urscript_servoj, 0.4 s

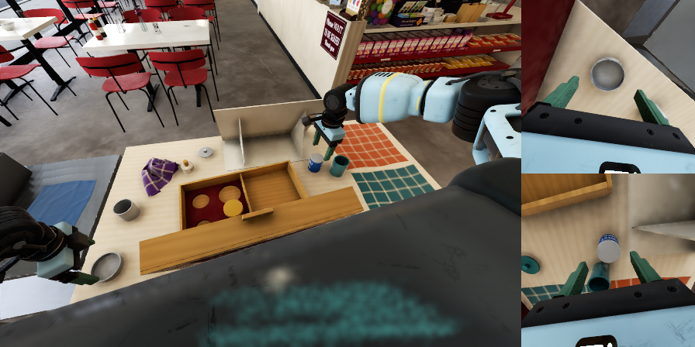R joints 104 48 -117 73 100 -66 -67, 533 -395 113, 0 1 -100, 100 0 0, 76. L joints 104 69 -122 115 -103 63 -25, 367 370 83, 1 0 -100, 96 27 1, 100. Torso joints 502. Base. Head -17 52. Camera 106 -22 621, 59 -18 -78, -30 -96 0
servoj([1.8073, 0.8380, -2.0417, 1.2817, 1.7448, -1.1528, -1.1754]) # right
rq_move(79) # right
servoj([1.8160, 1.2007, -2.1296, 2.0021, -1.7998, 1.0928, -0.4408]) # left
rq_move(23) # left
set_torso([0.502])
set_base([0.000, 0.000, 0.0000])
set_head([-0.3006, 0.8999])

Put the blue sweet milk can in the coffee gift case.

servoj([1.7464, 0.8114, -2.0321, 1.2344, 1.7375, -1.1132, -1.1888]) # right
set_head([-0.3024, 0.8992])
